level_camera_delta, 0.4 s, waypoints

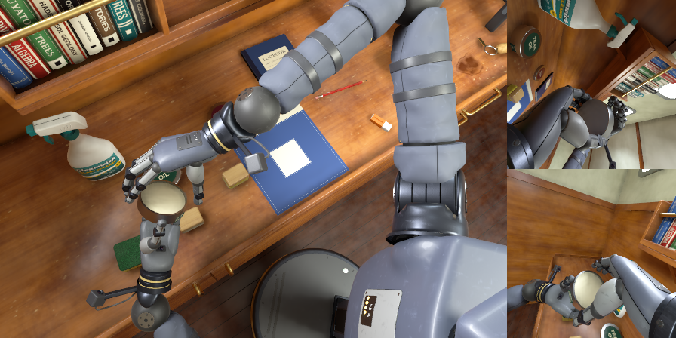R -117 590 161, -30 82 -48, -93 -37 -5, 96, tips 15 -12 123, 21 106 124, 4 106 125, -13 106 122, -28 102 104. L -130 615 151, 31 -84 45, 21 -41 -89, 76, tips 15 -4 125, 21 -94 125, 4 -95 125, -12 -89 121, -28 -87 110. Camera 868, 6 94 34, 100 -6 0

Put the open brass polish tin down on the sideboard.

R497510495500500500499t500500500m500500500r500499500l499502498 L501499500500500500485t504445486i497534497m500520498r501507500
